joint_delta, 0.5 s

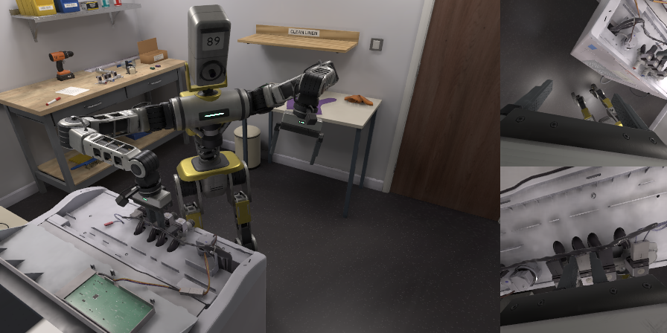R joints 111 58 -112 102 -80 84 -86, 442 -286 63, 0 0 -100, -79 -61 0, 23. L joints 125 32 -107 78 -53 85 -169, 503 127 238, 7 -28 -96, -53 -82 20, 110. Torso joints 467. Base. Camera 1273 -297 726, -80 30 -52, 36 93 -2

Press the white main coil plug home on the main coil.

R487503510476543506465494 L501502500503500500501500 B500500500
